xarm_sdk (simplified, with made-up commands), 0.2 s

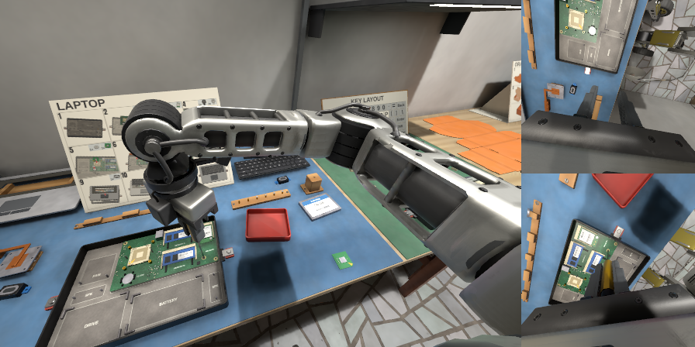R 362 34 110, 0 0 -100, -77 -64 0, 16. L 289 289 195, 0 0 -100, -100 -1 0, 37. Base. Head -17 39. Camera 122 -25 423, 74 -23 -63, -29 -96 0
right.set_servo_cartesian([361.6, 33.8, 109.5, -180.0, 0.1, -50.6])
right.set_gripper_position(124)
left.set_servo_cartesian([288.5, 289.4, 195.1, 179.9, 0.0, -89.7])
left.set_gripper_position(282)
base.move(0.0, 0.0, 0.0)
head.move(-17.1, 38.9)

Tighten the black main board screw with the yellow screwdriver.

right.set_servo_cartesian([361.5, 34.0, 114.1, -179.9, 0.1, -51.1])
right.set_gripper_position(0)
left.set_servo_cartesian([288.4, 289.2, 195.1, 180.0, 0.0, -89.7])
base.move(-0.2, 0.0, 0.0)
